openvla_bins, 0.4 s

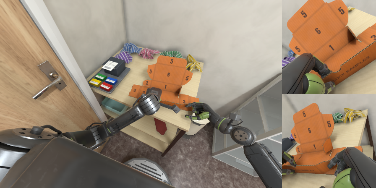R 245 88 567, -85 10 52, 28 -75 60, 29, tips 15 16 124, 15 77 125, 6 43 74, -10 40 66, -21 39 60. L 85 40 618, 5 45 89, -28 86 -42, 0, tips 15 -41 124, 23 -53 126, 7 -53 124, -10 -43 56, -22 -41 51. Base. Camera 1335, 0 -63 -78

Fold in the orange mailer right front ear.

116 109 144 128 128 128 78 128 128 128 128 128 129 128 128 128 128 128 128 128 128 128 128 128 128 128 128 128 0 128 128 128 128 128 128 128 128 128 128 128 128 128 128 128 128 128 128
